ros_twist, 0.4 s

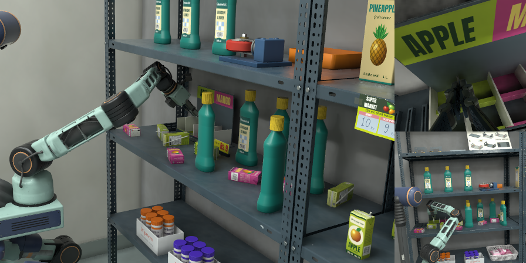R 709 36 74, 73 0 -68, 1 -100 0, 2. Base. Camera -351 -1632 532, 52 82 -25, 85 -53 3

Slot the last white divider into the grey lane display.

twist: {linear: {x: 0.000, y: 0.000, z: -0.024}, angular: {x: 0.00, y: 0.00, z: 0.00}}
gripper: {position: 0.000}
cmd_vel: {linear: {x: 0.000, y: 0.000}, angular: {z: 0.000}}
